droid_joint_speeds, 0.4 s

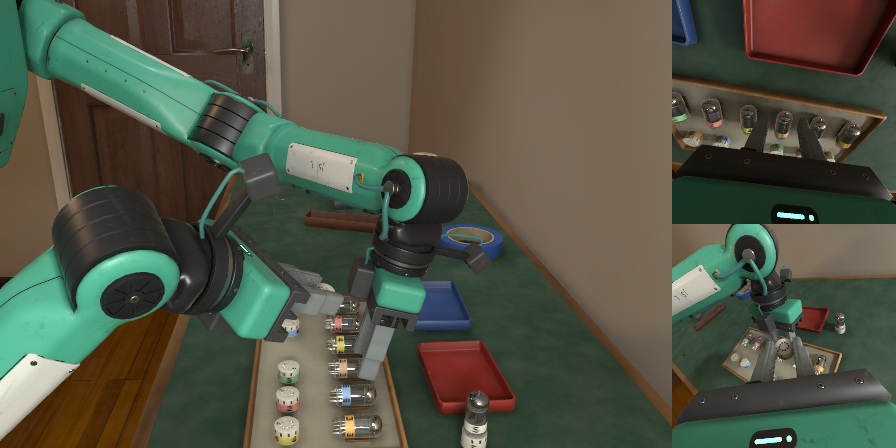R joints 11 18 3 123 -125 78 -13, 575 -202 162, 62 63 -46, 62 -76 -20, 24. L joints 64 -9 -64 48 -116 102 57, 626 -110 33, -26 -1 -97, 8 -100 -1, 38. Torso joints 630. Camera 601 -705 425, -2 93 -36, 100 2 1

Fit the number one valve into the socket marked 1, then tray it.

[0.00, 0.00, 0.00, 0.00, 0.00, 0.00, 0.00, 1.00, -0.03, 0.00, -0.02, 0.01, -0.01, -0.03, 0.00, 0.65, 0.000]
